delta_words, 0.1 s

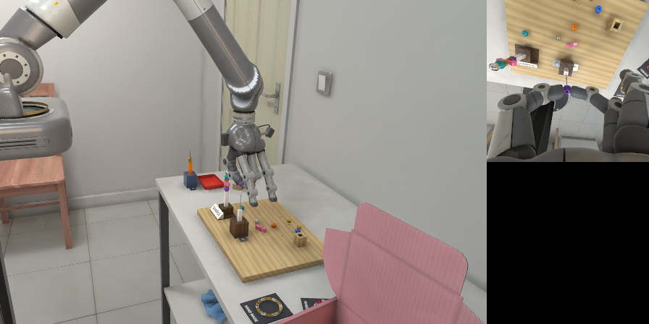R 18 427 968, 2 100 -3, 55 -4 -83, 9, tips 0 -18 158, 30 101 174, 0 14 160, -30 100 173. Base. Camera 602, 2 35 94, 100 -5 0

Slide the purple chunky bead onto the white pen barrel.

R down 6 away 1 close 9t500503498i500500500m500496498r500500500 B500500500
